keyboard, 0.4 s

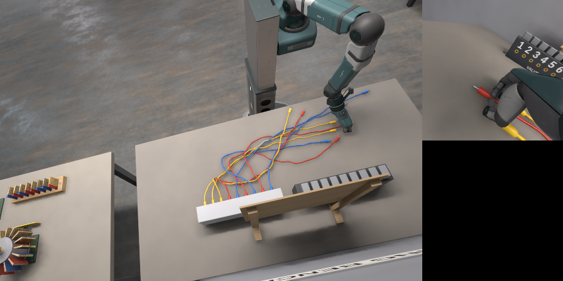R 478 1189 595, 24 97 5, 22 -1 -98, 0, tips 19 34 105, 19 53 107, 7 43 74. Base. Camera 2004, -17 89 43, 98 18 0

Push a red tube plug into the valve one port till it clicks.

> thumb 1 9 -4 index 1 -4 -4 middle 0 0 -2
